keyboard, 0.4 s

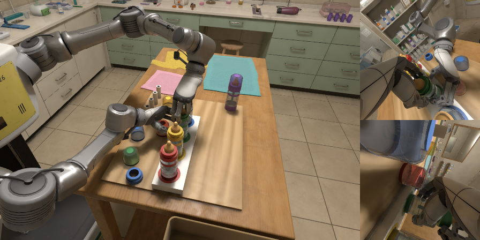R 11 569 626, 88 39 -28, 30 0 95, 48, tips 13 18 134, 25 82 135, 7 82 135, -11 81 131. L 18 491 624, 0 100 2, 40 -2 92, 59, tips 12 -13 134, 26 -88 136, 7 -88 136, -11 -45 66. Base. Camera 1499, 1 64 77, 100 -2 0

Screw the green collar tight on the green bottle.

R> x15 L> w1 q43 x1 thumb 0 -1 0 ring 0 2 5
